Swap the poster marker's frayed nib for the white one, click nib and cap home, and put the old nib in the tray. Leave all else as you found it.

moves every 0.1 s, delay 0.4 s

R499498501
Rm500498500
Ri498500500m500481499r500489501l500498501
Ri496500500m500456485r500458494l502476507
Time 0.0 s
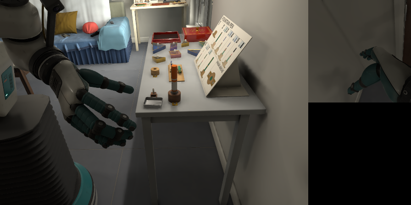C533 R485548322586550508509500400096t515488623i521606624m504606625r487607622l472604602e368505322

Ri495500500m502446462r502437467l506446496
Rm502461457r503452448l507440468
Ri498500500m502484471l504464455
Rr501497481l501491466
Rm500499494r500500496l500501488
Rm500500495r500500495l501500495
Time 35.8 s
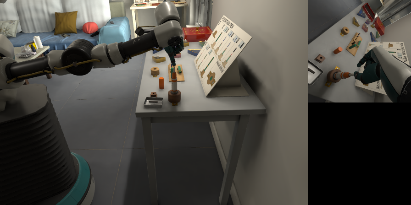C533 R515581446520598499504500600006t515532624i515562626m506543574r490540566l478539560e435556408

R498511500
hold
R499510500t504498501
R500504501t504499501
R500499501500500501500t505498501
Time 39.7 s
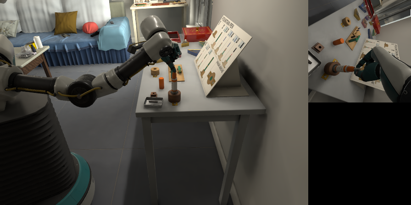C533 R515586442542591498504500600000t516538625i516556626m506543570r490540561l479539556e434582401

R498498501t500501500i500499500m500500501r500500501l500500501
R498499501t500498500i500502500
Rt500497500i500504500
R498496500t500492499i499509499m500500502r500500502l500500501
R498489500t499480499i499518500m500500502r500500503l500500502
R496480500t499485499m500501503r499501503
R492474502500499501500i499509500m500500502r499501503l500500502
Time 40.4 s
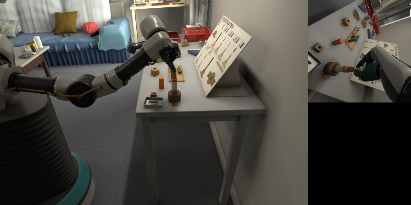C533 R515586442543590498504500600000t516535625i516556626m506544567r491540560l479540554e434583401

R487478507500498501500t500499500m500500504r500500502l500500502
R480494516499496501500r500500502
R478513525499494501500r500500502l500500502
R481528532500493501500
R486535536500492502500l501500501
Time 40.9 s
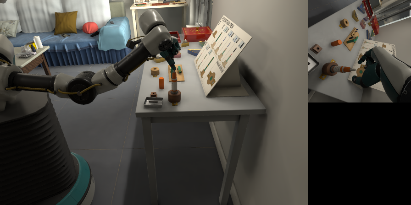C533 R514580442543591499504500600026t515518624i515575626m506544571r490541563l478540557e434579402

R489538538500492502500
R490536537500493502500
R490533534500494501500
R491528528500494501500
R493520521
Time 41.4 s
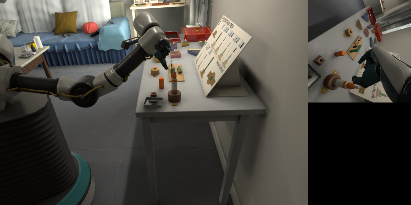C533 R506587454541591502494500600026t515518624i515575625m506544574r490541566l478540559e433587407

R496512513500497500500
R497505507
hold
hold
hold
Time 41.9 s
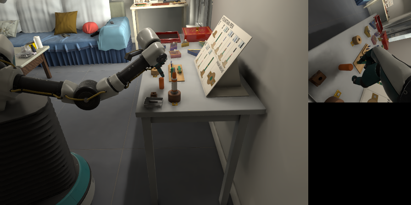C533 R502603469538592506484500599026t515518624i515575625m506544574r490541566l479540559e430595415

R499504499
R498510498
R498515498
R499514500
R499514501
R498512501
